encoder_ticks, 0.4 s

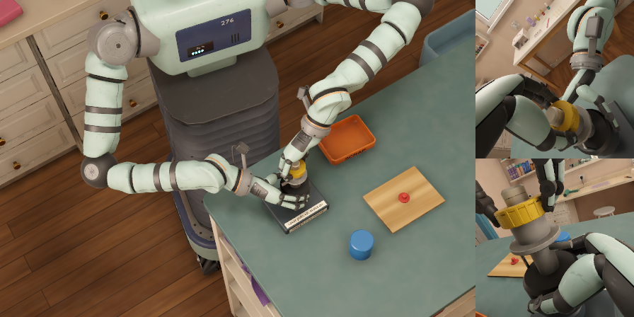R joints 45 35 -49 109 -147 37 -105, 471 64 96, -15 89 -42, 99 17 0, 62, tips 12 3 104, 17 77 105, 3 79 105. L joints 107 63 -91 111 114 -48 18, 471 59 187, 0 1 -100, -44 90 1, 39, tips 13 -13 104, 18 -65 106, 3 -65 105. Torso joints 242. Camera 1239 -250 1565, -52 12 -85, 34 94 -7
2562,2444,1495,3284,376,2471,851,62,12,3,104,17,77,105,3,79,105,3265,2761,1013,3314,3348,1508,2248,39,13,-13,104,18,-65,106,3,-65,105,242

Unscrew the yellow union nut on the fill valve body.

2566,2449,1493,3282,389,2465,846,48,14,54,88,17,41,99,3,59,103,3438,2682,861,3415,3042,1333,3188,25,14,-29,102,17,-54,104,4,-59,104,242
